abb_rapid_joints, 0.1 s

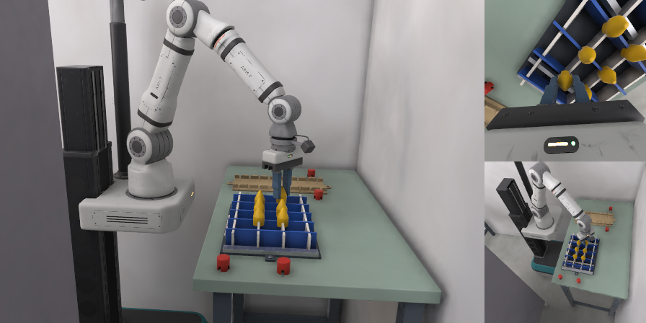R joints 25 17 116 0 46 18, 472 -192 81, 1 -1 -100, -68 -74 -1, 27. Torso joints 437. Camera 423 -1237 458, -6 96 -27, 100 6 2
MoveAbsJ [25.0,17.0,115.8,0.1,46.3,17.5], vmax, fine, tool0;
g_MoveTo 26.7;
Set_torso [436.9];

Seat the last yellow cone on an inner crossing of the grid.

MoveAbsJ [25.0,17.7,116.2,0.1,45.1,17.1], vmax, fine, tool0;
g_MoveTo 0.4;
